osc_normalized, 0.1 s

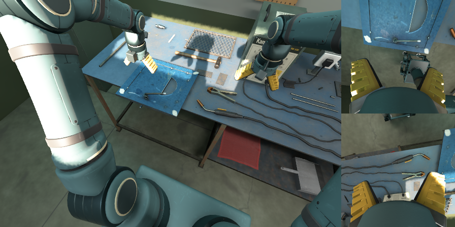R 578 -81 1147, 0 0 -100, 0 100 0, 87. L 524 371 1104, 0 0 -100, 0 -100 0, 87. Camera 74 29 1570, 50 23 -83, 41 -91 0

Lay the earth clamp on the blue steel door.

[0.020, 0.002, -0.032, 0.020, 0.024, -0.055, -0.77, 0.000, 0.000, 0.000, 0.000, 0.000, 0.000, -1.00]
